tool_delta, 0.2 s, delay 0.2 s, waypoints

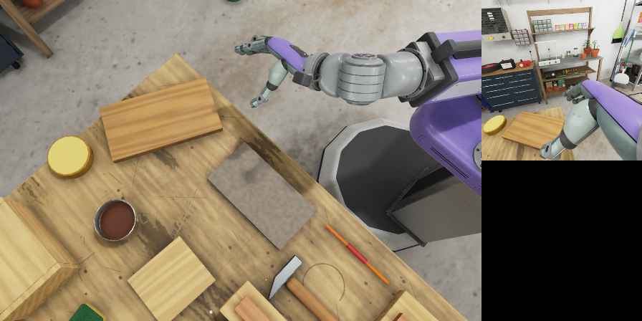R 21 686 378, -68 72 -13, -26 -6 96, 93, tips 15 -10 122, 21 103 119, 4 105 123, -13 105 119, -28 102 98. Camera 999, 1 96 29, 100 -1 0

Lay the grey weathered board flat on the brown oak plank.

R476429595520500475500
